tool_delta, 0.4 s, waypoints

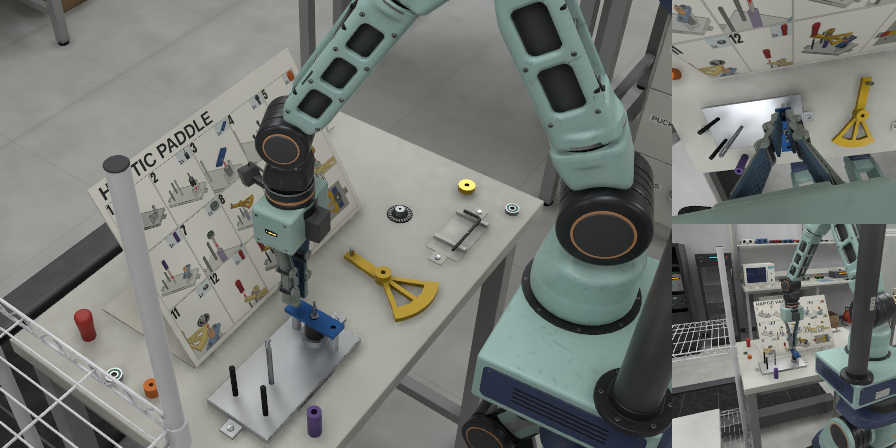R -59 913 825, 0 100 0, 49 0 87, 8. Base. Camera 1008, 0 69 72, 100 0 0

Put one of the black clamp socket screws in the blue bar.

R500500506500500500492 B500500500
